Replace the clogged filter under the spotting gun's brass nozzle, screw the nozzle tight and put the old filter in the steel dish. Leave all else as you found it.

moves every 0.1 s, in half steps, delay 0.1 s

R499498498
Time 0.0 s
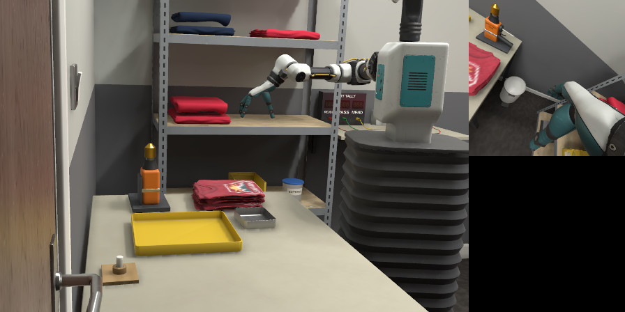C511 R524564780500600500400500502096t515488623i521606624m504606625r487607622l472604602e626520806

Rm500498500
Ri498500500m500481499r500489501l500498501
Ri496500500m500456485r500458494l502476507
Ri495500500m502445462r502437467l506446496
Rm502459456r503449447l507439468
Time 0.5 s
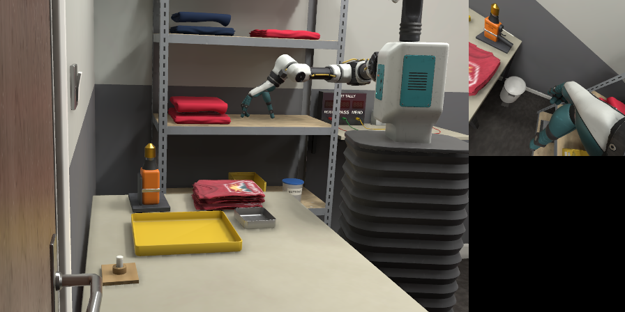C511 R524565780500600500400500502086t515488623i518605624m504573618r487577620l473589608e626521806

Ri498500500m502482469r502476456l505461455
Rl501489465
Rm500499494r500500496l500501484
Rm500500495r500500498l500501494
R497496497r500501496l501500497
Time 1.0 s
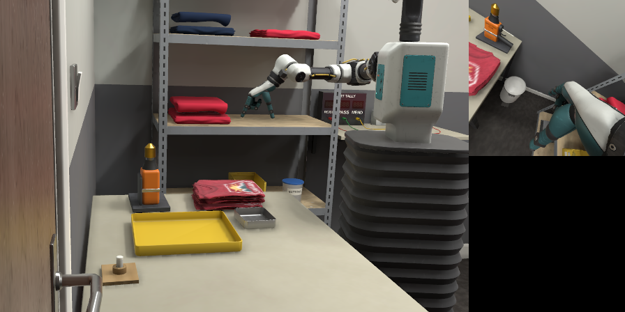C511 R525565780500600500400500502072t515488623i516605624m506544576r490539570l478539561e626521806

R493492504501502502500e501506498
R486488519505504505500r500500498e499518498
R478484533507508510500r500500499e499528496
R472478548509512513500e496536493
R469474560511514513500e494544490
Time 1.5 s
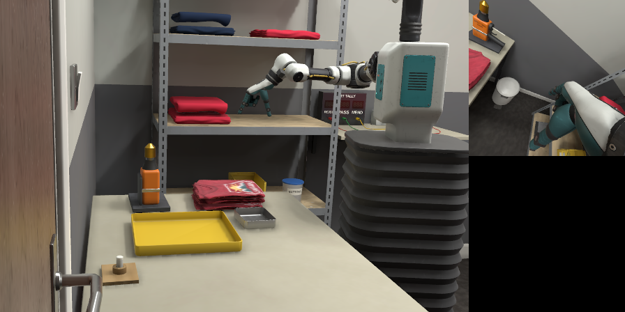C511 R521562786494600503400494506072t515488623i516605624m506544574r490540566l479539560e626524805

R468474570512518516500e487552488
R467474578514522516500
R472476585517524515500
R476482585515528513500
R478490583514530510500
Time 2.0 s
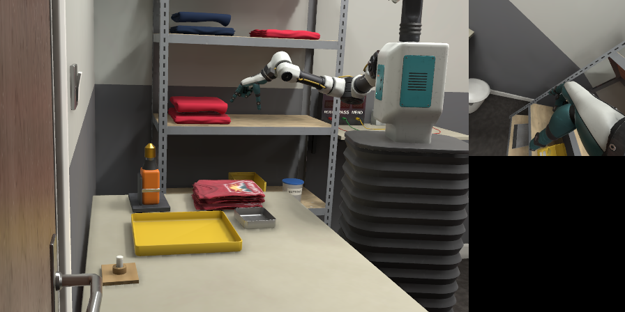C511 R512556809483597517405479524072t515488623i515605624m506544574r490540566l479539560e621538801

R483498576513530506500
R485508567512532501500
R486516550509530496500
R482522532508528492500
R480522513507526490500
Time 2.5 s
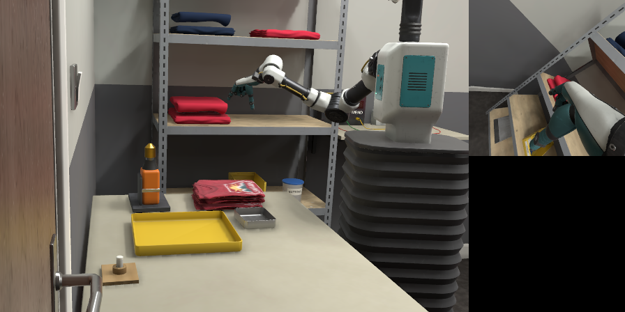C511 R508558827488595530415475547072t515488623i515605624m506544574r490540566l479539560e606554789

R477522493504522485500
R476520476503518482500
R472514461504514480500
R471508450504512480500
R470500444504508480500
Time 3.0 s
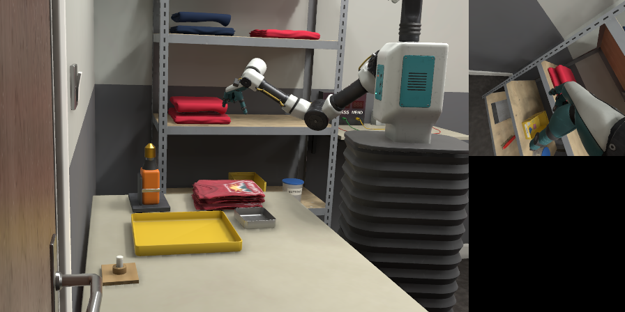C511 R501564823509594533422486561072t515488623i515605624m506544574r490540566l479539560e584560770

R473492442504504480500
R475486443503502482500
R478484446502502484500
R483482451502500486500
R487482459503500490500
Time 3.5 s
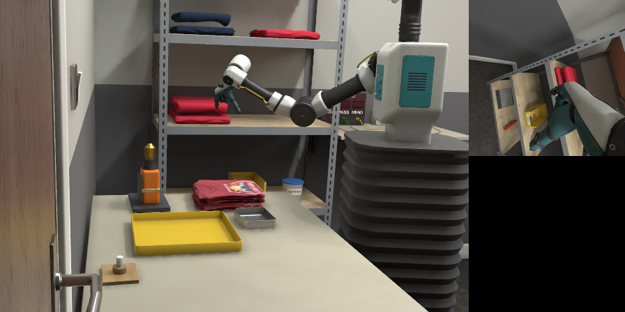C511 R494562808526590535422498563072t515488623i515605624m506544574r490540566l479539560e568555753

R492486471502500494500
R497490482501500496500
R500492492
hold
hold
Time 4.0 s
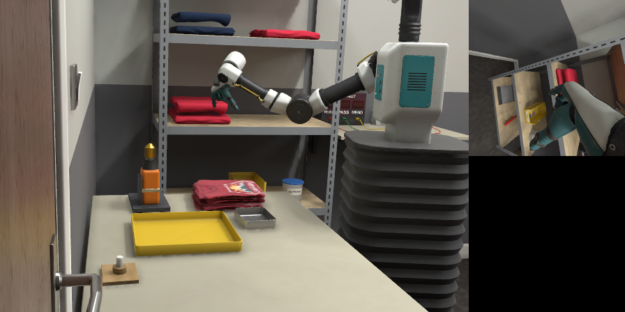C511 R492560803530588536422501563072t515488623i515605624m506544574r490540566l479539560e563552747

hold
hold
R503496497
R505494495
hold
R503494497
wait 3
B499498505
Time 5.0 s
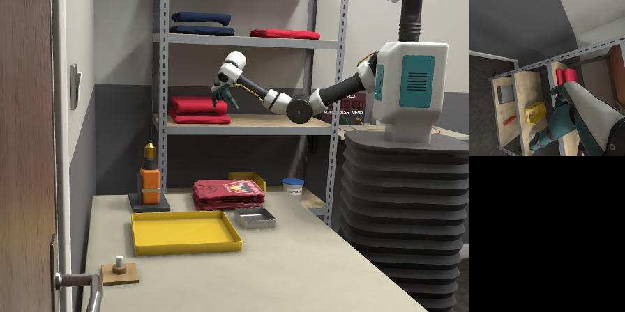C511 R492560802530588536422501563072t515488623i515605624m506544574r490540566l479539560e564552747

B497496513
B496493522
B494490531
B492488539
B491485547
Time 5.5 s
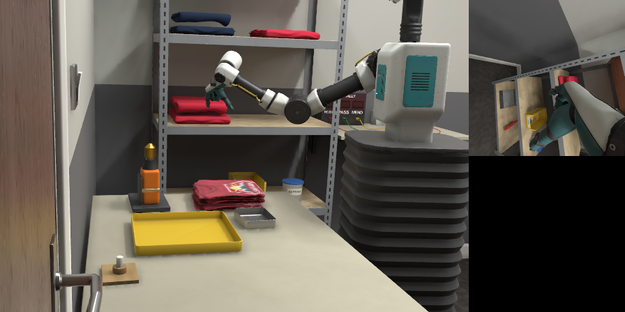C511 R485560795527588538418501557072t515488623i515605624m506544574r490540566l479539560e561552746

B490483554
B489481559
B488479565
B488477571
B487476575
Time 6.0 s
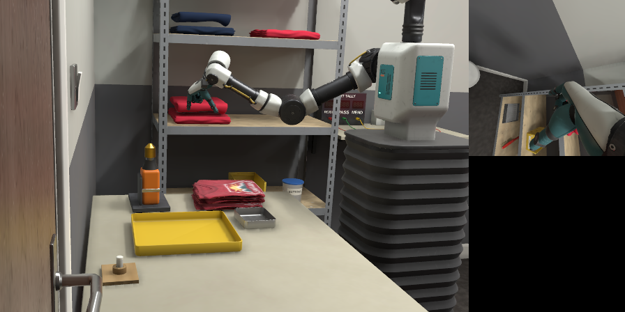C511 R467560765516588544406501534072t515488623i515605624m506544574r490540566l479539560e552552737

B486475577
B486475579
B486474581
B485474580
B485474579
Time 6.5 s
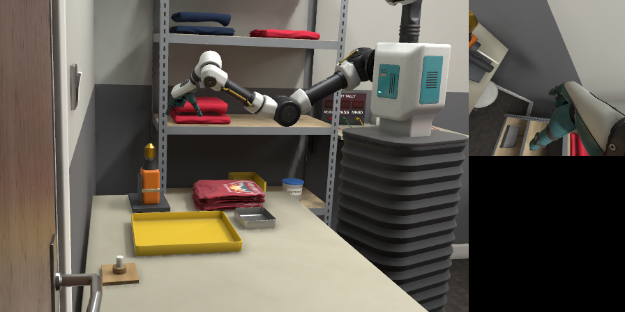C511 R455560725502588547400501504072t515488623i515605624m506544574r490540566l479539560e545552724

B486475577
B487476574
B488477572
B488479566
B489481561
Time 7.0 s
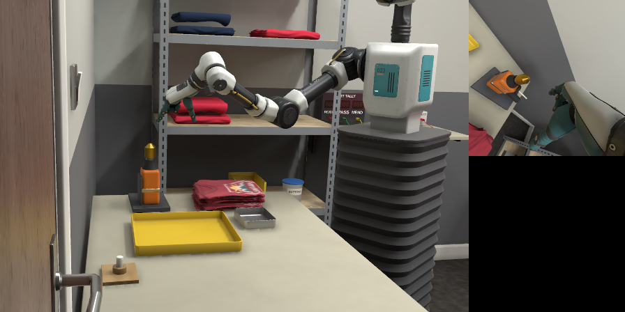C511 R455560691490588546402501478072t515488623i515605624m506544574r490540566l479539560e543552713

B490483556
B491485547
B492487539
B494490532
B495493525
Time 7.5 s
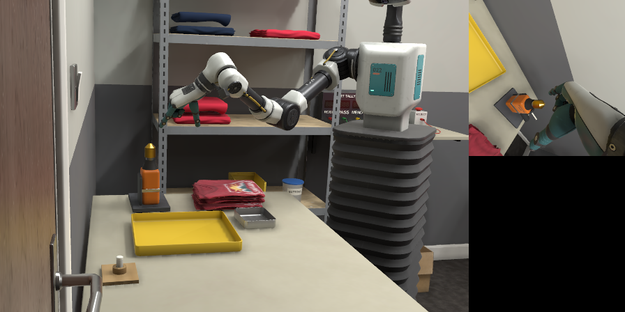C511 R461560666482588543408501461072t515488623i515605624m506544574r490540566l479539560e543552703

B497495515
B499498506
hold
hold
R496498507492510498500t500504501i500496501
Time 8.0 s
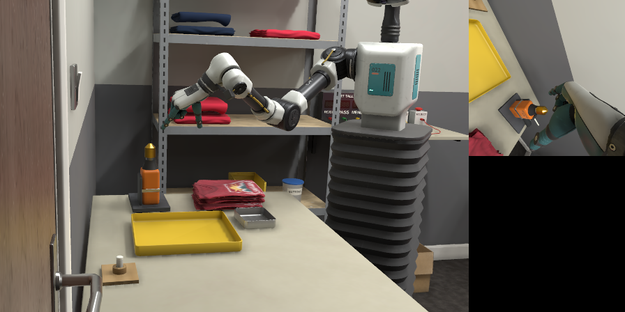C511 R463560661480588542410501457072t515488623i515605624m506544574r490540566l479539560e543552701

R488500513485520496500t500512501i500489501
R483502516481524495500i500488501
R481504517479528494500t500513500i500487500
R481502517478530496500t500512500i500487500
R483502516478528496500t500514500i500487500
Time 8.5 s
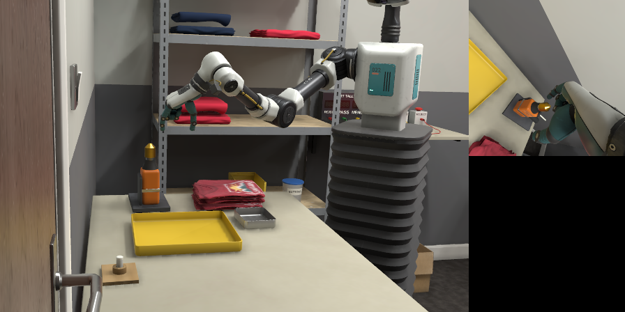C511 R458562664493595529402500479046t515505624i516587625m506544574r490540566l479539560e538549703

R485502517478528498500t500507500i500494500l500500499
R484502518478530498500t501521498i501481498m500500498r500501498l500500498
R484504518477530500500t500503500i500498500m501500500r500501500l500500499
R484504518477530502500t501513498i501486498m500500499r500500499
R484504518479530502500t499494501i499507501m500500501r500500501l500500501
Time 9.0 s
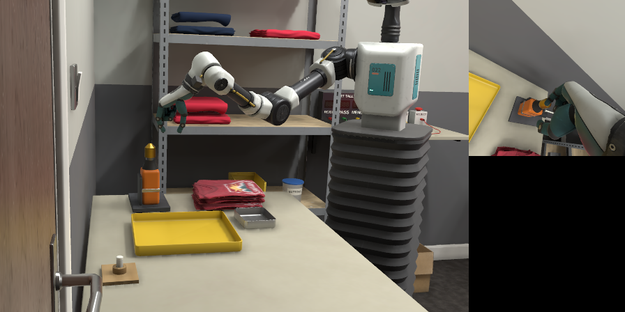C511 R453564668500600508400500508022t516521624i516573625m506544573r490540565l479539559e534549708

R484504518481530503500
R486506519480530505500
R487506517479530507500
R487504517481530507500
R487504517481532507500
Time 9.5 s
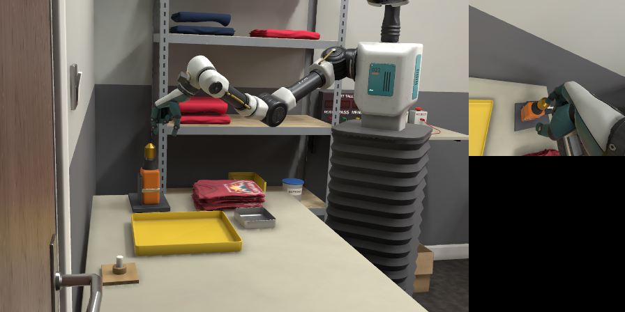C511 R448566671496600491406500533029t515516625i515578625m506544574r490540566l478539560e533550712

R487506515483532510500
R487504515485530510500
R489504518485532510500
R489506516485532510500
R487506515487532511500
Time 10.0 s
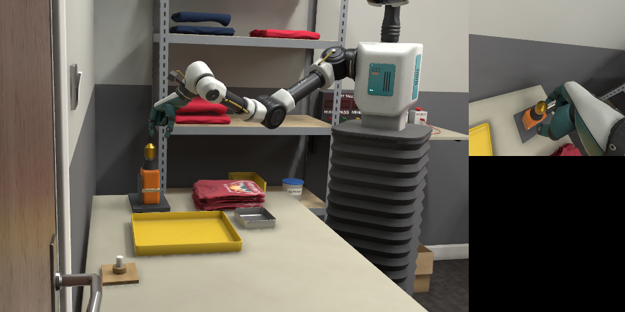C511 R443569675483596478420500560030t515516625i515578625m506544574r490540566l478539560e532553715

R487504515488532511500
R490506514490534512500
R490506512492534512500
R490504512493532510500
R491504510493530509500
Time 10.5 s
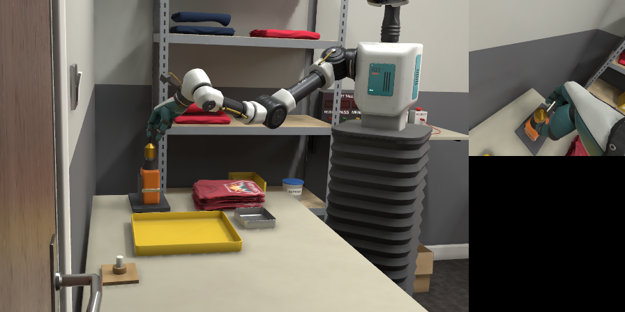C511 R438571679465591477445500584030t515516625i515578625m506544574r490540566l478539560e533552713

R493502509495526509500
R496500507496520507500
R498498506
R501496502
hold
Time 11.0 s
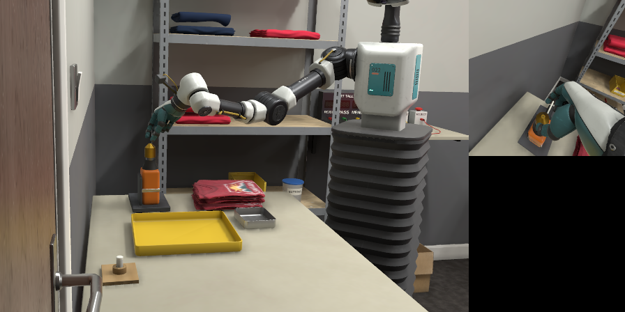C511 R436572680457588480458500591030t515516625i515578625m506544574r490540566l478539560e533549710

hold
R504518499t500501500i500499500
R506538500
R506544500
R504534499
R504520501
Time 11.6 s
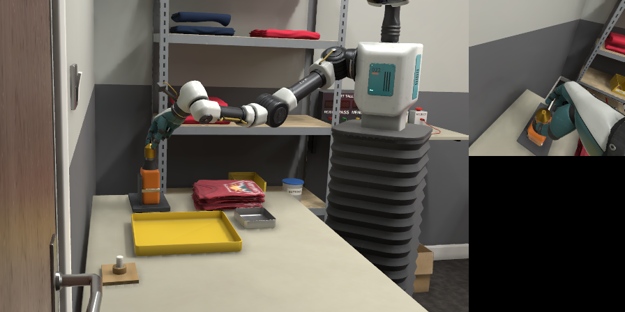C511 R436580680458588480458500591028t515517625i515577625m506544574r490540566l478539560e534551711

hold
hold
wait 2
Rt500506500i500494500
Rt500502500i500498500
Rt501508499i501493499m500500499r500500499l501500499
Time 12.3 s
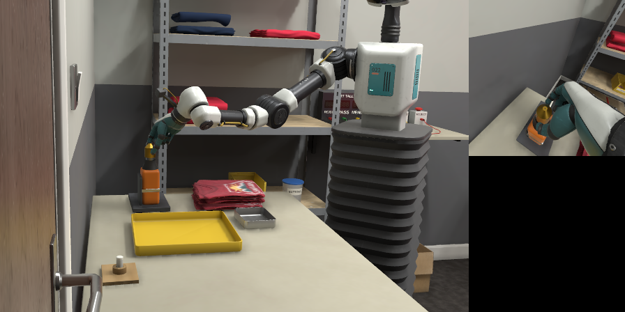C511 R436582680458588480458500591024t515519625i515574626m506544574r490540566l478539560e534552711

Rt500505500i500495500m500500501r500499500l501500500
Rr500500501
Rt500498500i499497500m500500501r500500501
Rt501503499
Rt501510498i501492498m500500498r500500498l500500499
Rt501518496i502486496m500500497r500500497l500500497
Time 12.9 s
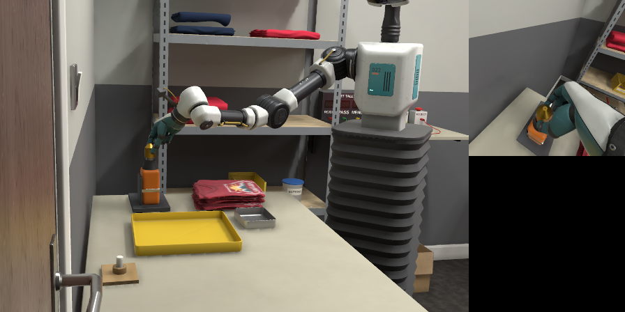C511 R436582680458588480458500591019t515522624i515569625m506544574r490540566l479539559e534552711

Rt501519496i502485496m500500497l501500497
R503496503500496500500i502485496m500500497r500500497
R501496504502472499500m500500497r500500497l501501497
R498496506503444497500m500500497
R496494507506428493500m500500497r500500497l500500498
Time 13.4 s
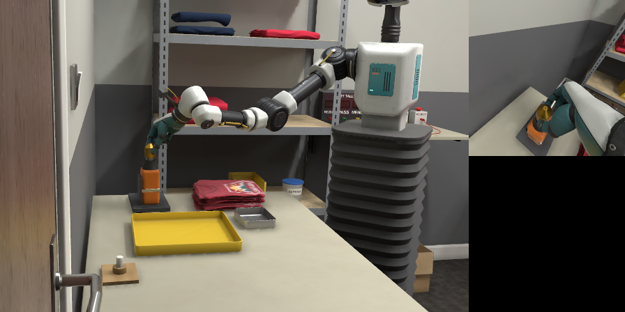C511 R436582680464589473440500580017t515524624i515568625m506544569r490540561l479540555e534557719

R495494505512416489500m500500497r500500497l500500498
R493494502520408489500
R494494498528408489500t500518495m500500497r500501497l500501498
R495492495533408493500
R498494493536408498500
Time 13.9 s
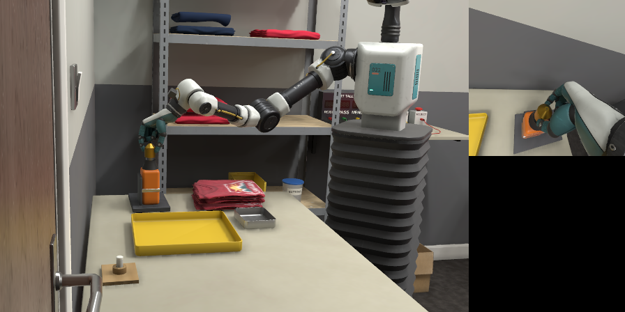C511 R436582680495597474402500518017t516524625i515568625m506544565r490540558l479540552e529558732

R500494494538410505500i502485496m500501498r500501499l500501499
R504494493540412511500
R506494493538414519500
R508496494535412524500t499517496r499502499
R511496499527412529500
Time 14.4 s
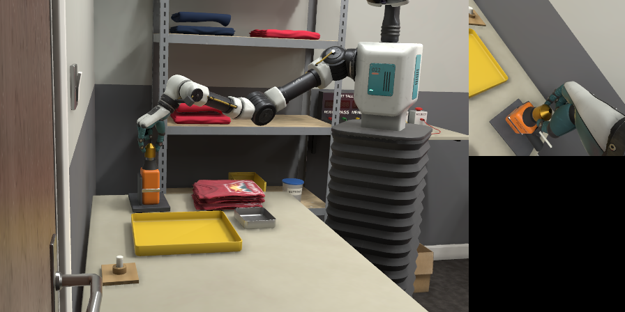C511 R436582679492599509421500438017t516524624i515568625m506545563r490541556l478541551e525552730

R510496501520410531500
R512496503515410529500
R509496505507412525500
R509498507502414521500
R506496508500424515500
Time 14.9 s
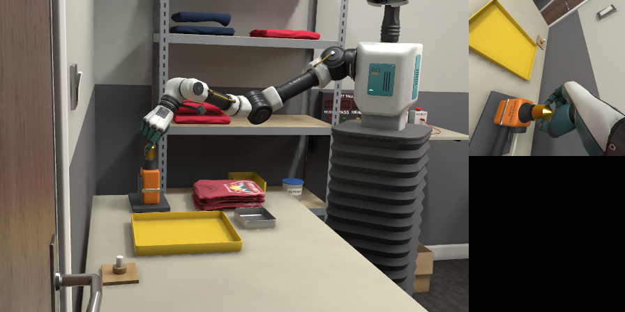C511 R436582679457591499502500400017t516524624i515568625m506545563r490543556l478541551e522551743

R504496507500430508500
R503496505498440506500
R503496503497466503500
hold
Rt498517496i502484496
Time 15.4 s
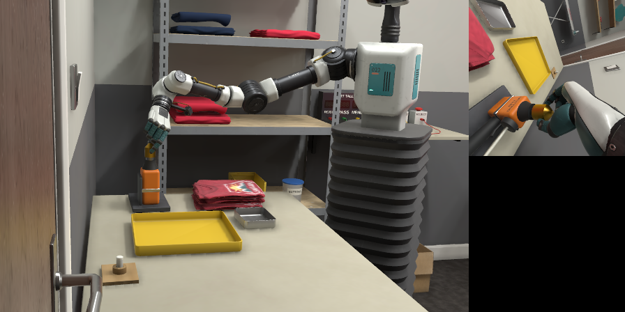C511 R436582679457588480542500409017t516524624i515569625m506545563r490543556l478541551e518542739

hold
Rt498511497i501489497
R506494500500502500500t500503500i500497500
R506494500501510498500t500498500i500501500
R504496499501528498500t500497500i500504500
R505496497501546496500t500495500i500506500m500500501r500500501l500500501
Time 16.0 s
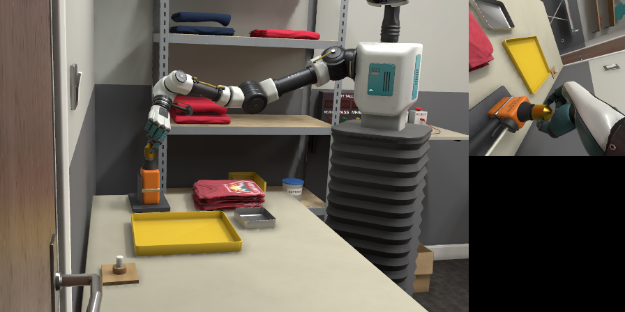C511 R436582679457589483536500407020t516522625i515570625m506545563r490543556l478541551e519545742

R505494497500562492500t500495500i500506500m500499505r500498504l500500503
R504494495501574488500t500497500i500503500m500498507r500499503l500499503
R500496494499582483500m500499507r500498506l501498505
R497494495493592475500m500500506r500500504l500499503
R494494500486596469500m500501504r500500504l500500503
